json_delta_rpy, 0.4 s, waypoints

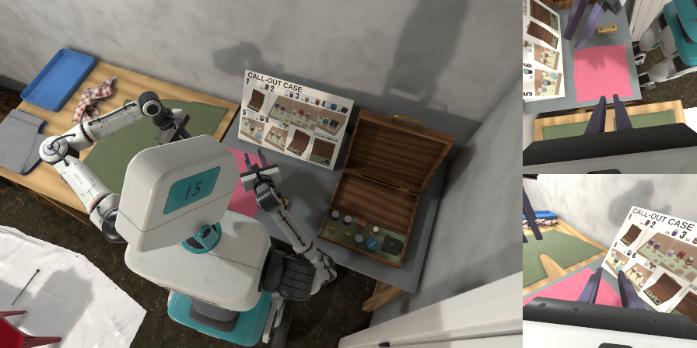R 467 28 978, 76 48 -44, 54 -84 1, 38. L 404 225 1013, -3 -35 -94, -99 10 0, 17. Base. Camera -118 -284 2114, 41 20 -89, 30 -95 -8

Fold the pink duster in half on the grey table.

{"right": {"position": {"x": -13.4, "y": -13.1, "z": -34.7}, "rotation": {"roll": -13.6, "pitch": 11.2, "yaw": 19.1}}, "left": {"position": {"x": 11.0, "y": -9.9, "z": -47.3}, "rotation": {"roll": 0.1, "pitch": 0.1, "yaw": 1.8}, "grip": 0.30}}
